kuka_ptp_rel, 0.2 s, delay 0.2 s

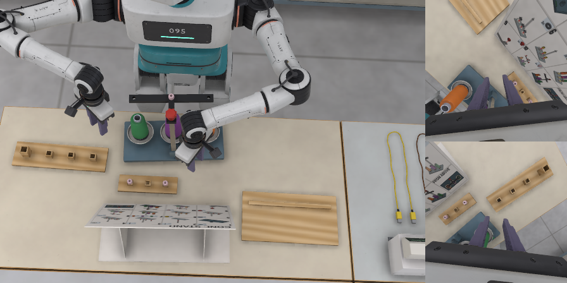R joints 117 57 -109 127 -80 86 -69, 370 -239 197, 6 -5 -100, -69 -72 0, 36. L joints 101 22 -100 94 -82 85 -51, 464 72 163, 2 3 -100, 85 -53 0, 36. Torso joints 356. Base. Camera 1084 93 1677, -42 2 -91, -4 100 4

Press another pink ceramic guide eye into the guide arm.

R: PTP_REL {A1 0.05, A2 -0.12, A3 -0.01, A4 0.05, A5 -0.10, A6 0.19, A7 0.15}
L: PTP_REL {A1 -1.55, A2 -2.26, A3 -0.46, A4 -2.68, A5 -0.34, A6 -1.40, A7 7.26}
